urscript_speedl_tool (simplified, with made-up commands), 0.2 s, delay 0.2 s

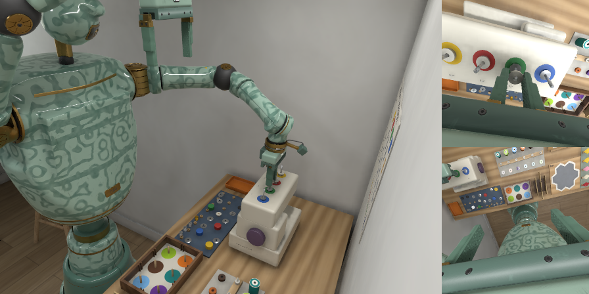R -101 135 669, 5 100 -3, -50 0 -87, 110. L 194 573 864, 0 100 -1, -49 0 -87, 22. Base. Camera 847, 2 46 89, 100 -4 0

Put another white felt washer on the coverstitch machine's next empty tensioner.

right: speedl(in_tool([0.000, 0.000, 0.000, 0.00, 0.00, 0.00]), a=5)
right: rq_move(0)
left: speedl(in_tool([0.002, -0.002, 0.075, 0.00, 0.00, 0.00]), a=5)
left: rq_move(213)
set_base([0.000, 0.000, 0.00])
